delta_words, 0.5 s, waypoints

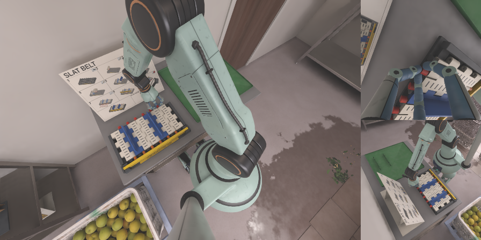R -143 641 360, 21 97 -9, 57 -20 -80, 8, tips 0 -7 145, 15 5 146, -13 0 144. Base. Head -34 68. Camera 1481, 0 92 38, 100 0 0

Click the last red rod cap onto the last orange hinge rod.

R left 3 up 2 away 3 tipaway 0 open 27t500486501i505507500m486515503 B500500500 E501500
